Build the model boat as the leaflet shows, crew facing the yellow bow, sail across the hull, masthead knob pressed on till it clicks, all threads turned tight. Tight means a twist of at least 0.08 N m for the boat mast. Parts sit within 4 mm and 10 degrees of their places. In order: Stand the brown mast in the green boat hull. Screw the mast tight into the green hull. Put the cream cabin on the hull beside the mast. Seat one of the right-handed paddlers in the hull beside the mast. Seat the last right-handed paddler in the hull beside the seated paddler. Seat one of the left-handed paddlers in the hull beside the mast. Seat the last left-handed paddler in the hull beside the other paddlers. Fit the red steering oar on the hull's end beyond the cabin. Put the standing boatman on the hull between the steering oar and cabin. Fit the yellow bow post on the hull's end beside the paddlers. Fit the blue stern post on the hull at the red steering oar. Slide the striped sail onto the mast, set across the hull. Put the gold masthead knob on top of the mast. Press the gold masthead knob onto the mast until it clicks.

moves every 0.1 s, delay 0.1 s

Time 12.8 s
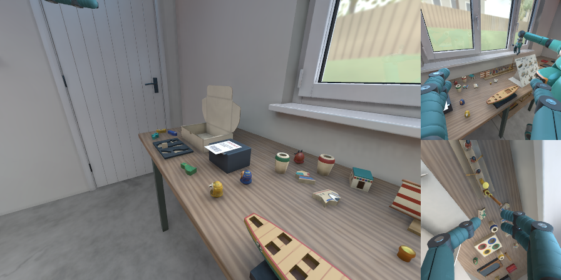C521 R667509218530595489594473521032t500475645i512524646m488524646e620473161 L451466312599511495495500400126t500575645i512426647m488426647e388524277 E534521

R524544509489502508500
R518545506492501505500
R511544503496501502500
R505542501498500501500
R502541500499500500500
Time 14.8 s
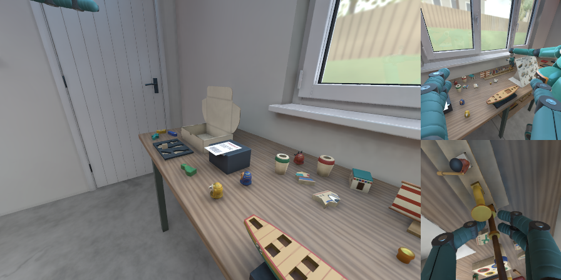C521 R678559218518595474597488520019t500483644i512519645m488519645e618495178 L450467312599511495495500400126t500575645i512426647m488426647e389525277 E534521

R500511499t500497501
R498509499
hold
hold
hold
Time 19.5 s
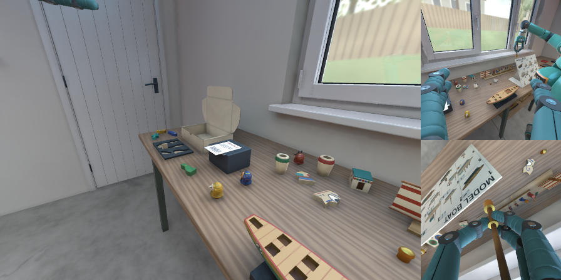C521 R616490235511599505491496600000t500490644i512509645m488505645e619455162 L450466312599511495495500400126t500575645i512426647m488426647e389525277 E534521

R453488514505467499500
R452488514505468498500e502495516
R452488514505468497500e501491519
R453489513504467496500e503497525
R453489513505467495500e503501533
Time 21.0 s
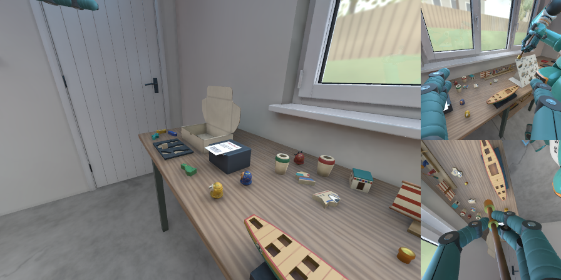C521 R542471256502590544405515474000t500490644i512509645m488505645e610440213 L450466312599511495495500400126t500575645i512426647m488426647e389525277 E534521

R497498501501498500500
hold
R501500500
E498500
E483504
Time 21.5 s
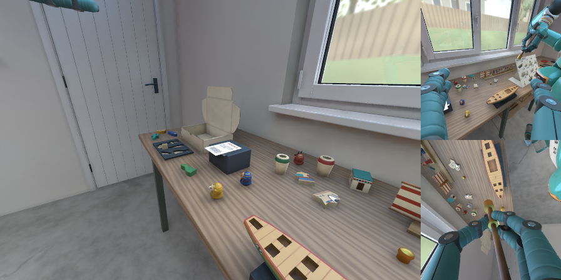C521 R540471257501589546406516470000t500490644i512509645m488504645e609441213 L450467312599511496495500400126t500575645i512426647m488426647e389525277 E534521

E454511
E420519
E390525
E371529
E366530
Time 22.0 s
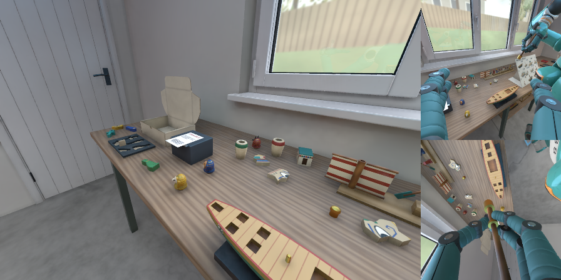C526 R528469269485589543422516440000t500490644i512509645m488504645e607439252 L424465289595511530530500405126t500575645i512426647m488426647e378523235 E513525

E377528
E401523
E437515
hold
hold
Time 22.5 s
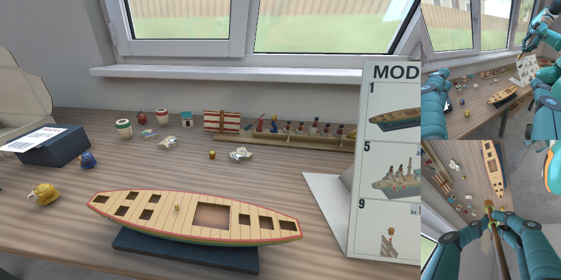C533 R502466277465589529466516408000t500490644i512509645m488504645e578436305 L403462240564511576576500435126t500575645i512426647m488426647e393520170 E481533

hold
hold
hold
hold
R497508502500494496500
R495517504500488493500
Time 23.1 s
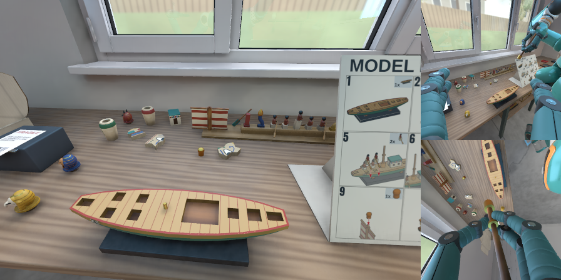C533 R500467278465590527472517406000t500490644i512509645m488504645e575437307 L403462238563511577578500437126t500575645i512426647m488426647e394520167 E480533

R492527507499481490500
R489533509499476488500
R488537510498473488500
R489537509498472489500
R489538509497471490500
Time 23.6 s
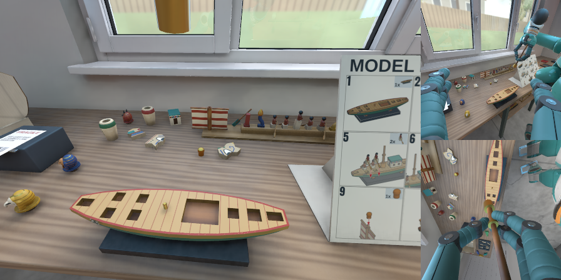C533 R495485282477597510519515403000t500490644i512509645m488504645e570452311 L403462238563511577578500437126t500575645i512426647m488426647e394520167 E480533

R489537509496471491500
R488538509495471492500
R488537509495472493500
R489537509494471494500
R489537510493471495500
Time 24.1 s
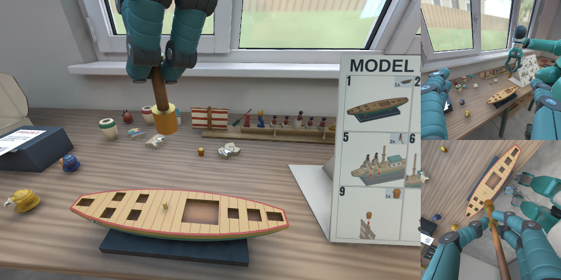C533 R489506286491599491568499426000t500490644i512509645m488504645e563468312 L403462238563511577578500437126t500575645i512426647m488426647e394520167 E480533

R489538510492471497500
R489539509492471498500
R490540507493476499500
R492539506494482500500
R496530503496490500500
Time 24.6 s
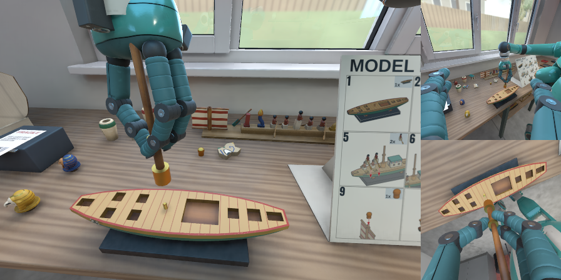C533 R484528290504597475593488466000t500490644i512509645m488504645e556481310 L403462238563511577578500437126t500575645i512426647m488426647e394520167 E480533

R499518501499496500500
R500508500
hold
hold
hold
R499505501502501500500
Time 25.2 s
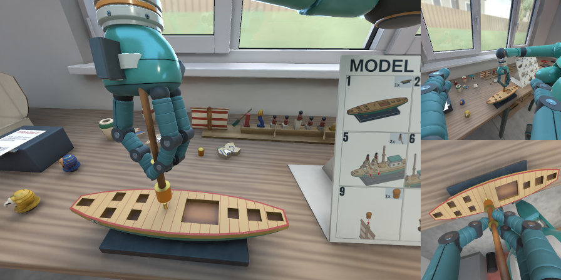C533 R484533290505597474594487469000t500490644i512509645m488504645e555484309 L403462238563511577578500437126t500575645i512426647m488426647e394520167 E480533

R498510501503501499500
R498509499
R498505498501500500500
R499504498
R500504498
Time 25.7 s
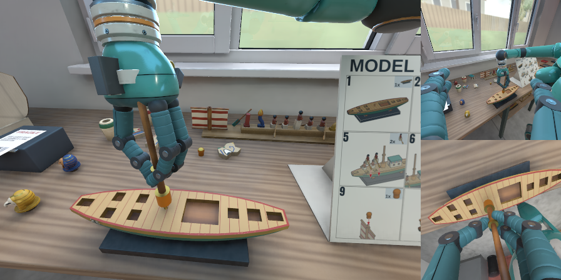C533 R483537290505597477594488468000t500490644i512509645m488504645e554485309 L403462238563511577578500437126t500575645i512426647m488426647e394520167 E480533

R500504499
R500503500
hold
hold
R500503500t500507498i500495499m500495498
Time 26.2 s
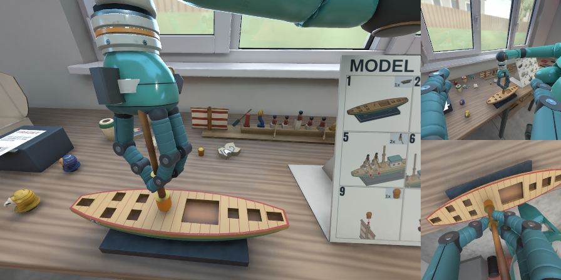C533 R483538290505597477594488468000t500490644i512509645m488504645e554486309 L403462238563511577578500437126t500575645i512426647m488426647e394520167 E480533

R500505500t500508496i500494498m500494497
Ri500493498
R500501501500504500500t500508496i500492497m500494497
R501500501499523500500t500508497m500494498e511501502
R502500502499543500500m500495498
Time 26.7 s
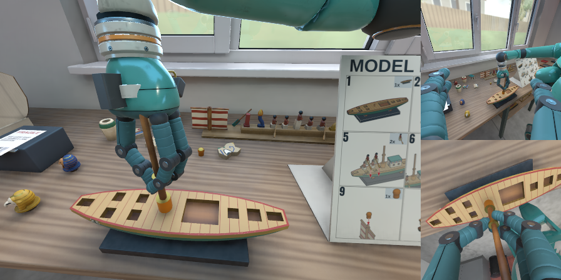C533 R483539290502597476588487455000t500491643i512509646m488503645e556487309 L403462238563511577578500437126t500575645i512426647m488426647e394520167 E480533

R502500502499552500500
R502500502500554500500
R502500502500554500500
R502500501499554500500
R502500501499555500500
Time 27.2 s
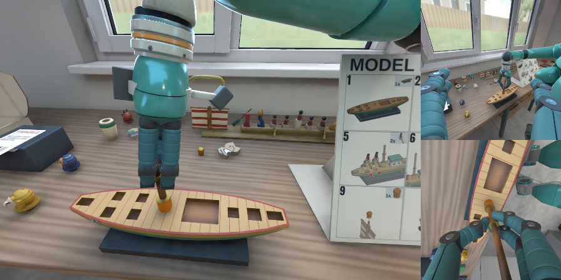C533 R484539291481597486510488401000t500492644i512509646m488503645e568491308 L403462238563511577578500437126t500575645i512426647m488426647e394520167 E480533

R502500500499555500500
R502500500499555500500
R502500499499555500500
R501500499499555500500
R501501499499554500500e482519492
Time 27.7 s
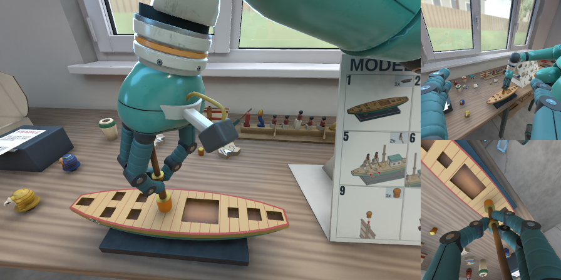C533 R485539291478597509421487440000t500492644i512509646m488503645e568497305 L403462238563511577578500437126t500575645i512426647m488426647e394520167 E480533

R501501499500553500500
R500501499499553500500e475512494
R500501499499552500500e476492503
R499501499499552500500e476475510
R499501499499553500500e476466511
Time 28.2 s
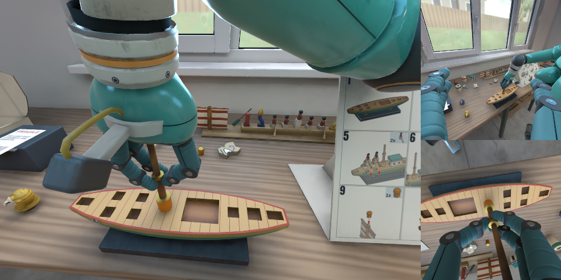C533 R485539290495597524406487533000t500491644i512509646m488503645e555497305 L403461238563511577578500437126t500575645i512426647m488426647e394520167 E480533

R499501499499554500500e476463510
R499501500499554500500e477461508
R498501500499555500500e480460507
R498501500499555500500e482460505
R498501501499555500500e488475502
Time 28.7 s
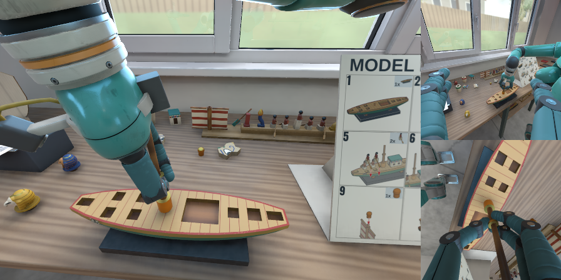C533 R485539289518597517479487597000t500491644i512509645m488503645e543477309 L403462238563511577578500437126t500575645i512426647m488426647e394520167 E480533

R498501501500555500500
R499501501500555500500
R499501502499555501500
R499500502499553500500e509508501
R500500502500536500500
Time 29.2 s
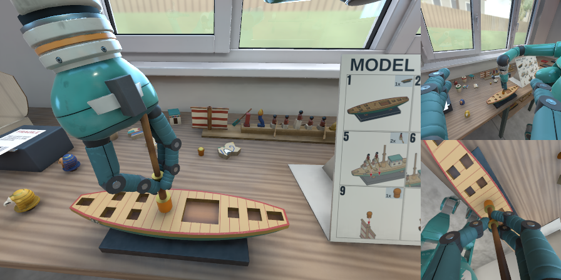C533 R484539289523597494571487569000t500491644i512508645m488503645e543479308 L403462238563511577578500437126t500575645i512426647m488426647e394520167 E480533

R500501501500515500500
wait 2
Rt500505497i500495498m500498499
Rt500501500i500499500m500499500
Rt500499500i500501500m500501500
Rt500498500i500503500m500503500
Rt500497500i500504500m500504500
Rt500493500i500507500m500510500
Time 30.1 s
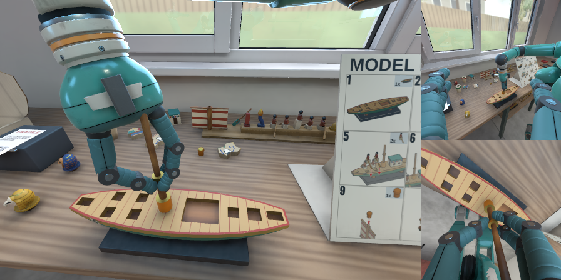C533 R484539289522597491580487559001t500489644i512510645m488504645e544479308 L403462238563511577578500437126t500575645i512426647m488426647e394520167 E480533

Rt500487501i500513501m500518501
Rt500490501i500509501m500517501
Rm500510501
hold
Ri500501500
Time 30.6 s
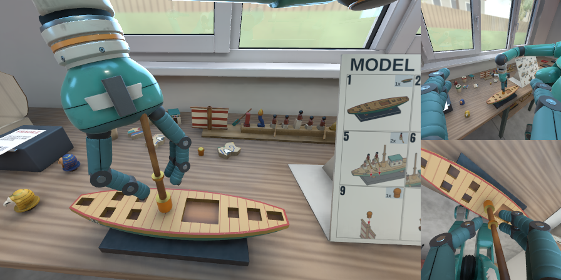C533 R484539289522597491580487559028t500477645i512521646m488522646e544479308 L403462238563511577578500437126t500575645i512426647m488426647e394520167 E480533

hold
R500500500499491500500
R500500500499471499500e491491499
R499500500499453498500e485479499
R499500499498447497500
R499501498499447496500e487486498
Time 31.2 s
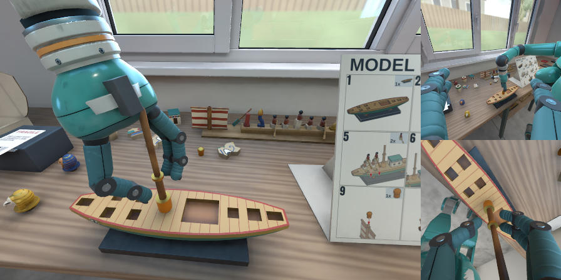C533 R484539290527596502541487590028t500477645i512522646m488522646e539474308 L403462238563511577578500437126t500575645i512426647m488426647e394520167 E480533

R499501498500446496500
R500500498501446496500
R502501498501446498500
R503502499500446499500e511487505
R503503499500446500500
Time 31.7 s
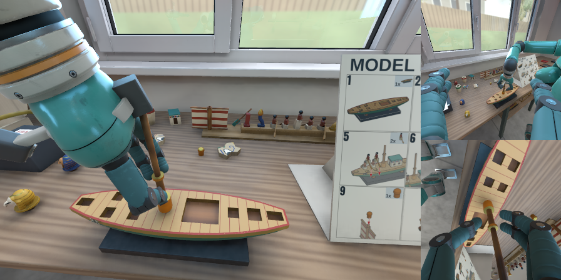C533 R484540289517595527445487582028t500477645i512522646m488522646e538467308 L403462238563511577578500437126t500575645i512426647m488426647e394520167 E480533

R503504500500446500500e524495507
R504505500500447500500
R504506501500446500500
R503507502500446500500
R503507502500446499500e532488504
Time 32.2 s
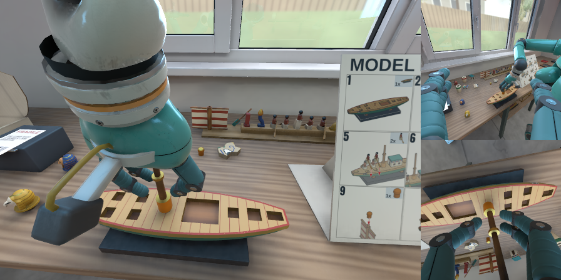C533 R485542289486595529401487496028t500477645i512522646m488522646e554464312 L403462238563511577578500437126t500575645i512426647m488426647e394520167 E480533

R503507502500446499500e530485502
R501507503500448500500e525485500
R501506504500452501500e518485499
R500506503500455500500
R499505503500459500500
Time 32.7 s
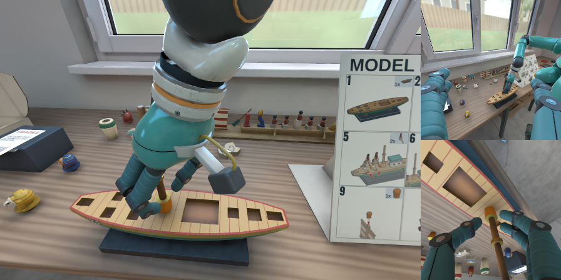C533 R485546290469595505446487417028t500477645i512522646m488522646e565456312 L403462238563511577578500437126t500575645i512426647m488426647e394520167 E480533

R498503503500461500500
R499504503501462500500
R498503502501462500500
R498503501500461500500
R497503501500459500500e498526501
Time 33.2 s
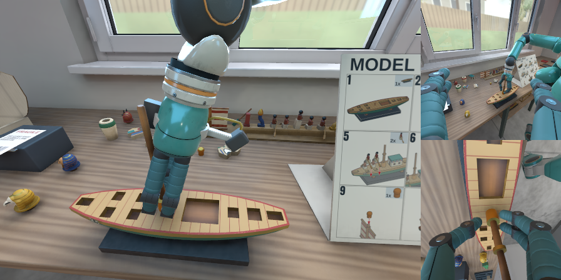C533 R485548291473595483515487402028t500477645i512522646m488522646e563455312 L403462238563511577578500437126t500575645i512426647m488426647e394520167 E480533

R498503501500455500500e498539501
R498502500500450500500
R498501500500447501500
R496499500501449501500
R498500499501468500500
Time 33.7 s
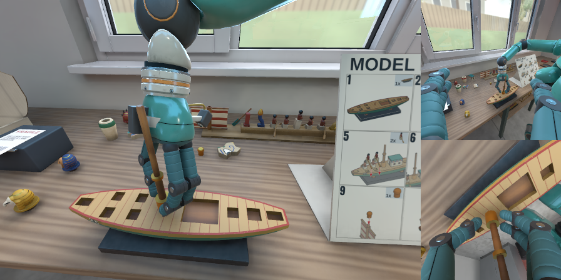C533 R484549291496595468586487451028t500477645i512522646m488522646e554469312 L403462238563511577578500437126t500575645i512426647m488426647e394520167 E480533

hold
hold
hold
R500500500500500500500t500504500i500496500m500497500
Rt500505500i500495500m500496500
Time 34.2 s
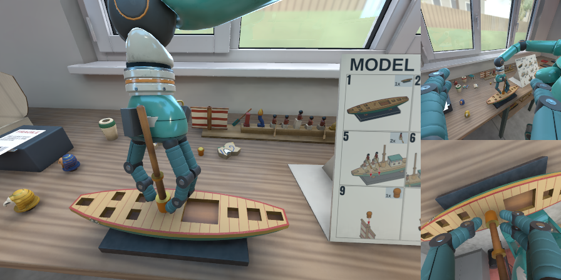C533 R484549291502595468594487467028t500477645i512522646m488522646e553469312 L403462238563511577578500437126t500575645i512426647m488426647e394520167 E480533

Rm500496500
Rt500505500i500495500m500496500
Rt500505500i500495500m500496500
Rt500505500i500495500m500496500
Rt500499500i500495500m500496500
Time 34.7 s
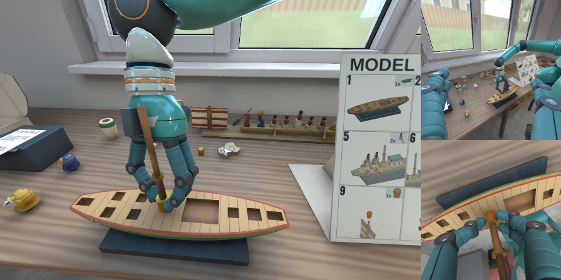C533 R484549291502595468594487468015t500484646i512515647m488517646e553469312 L403462238563511577578500437126t500575645i512426647m488426647e394520167 E480533

Rt500502499i500499499m500499499
Rt500507497i500496498m500496498
Rt500513495i500493497m500493497
R500501500500504500500t500514495i500491497m500491497
R501500500500523500500e514496502
R503500500500543500500i500491497m500491497
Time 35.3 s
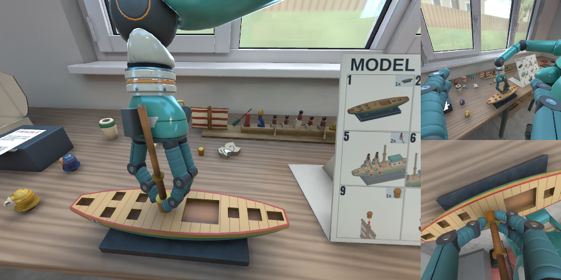C533 R484549291498595469588487454011t500486645i512513646m488516646e555468312 L403462238563511577578500437126t500575645i512426647m488426647e394520167 E480533

R503500500500550500500t500511495
R503500499499550500500e525490500
R502500499499548500500
R502500499499544500500
R501500498499543500500e512501500
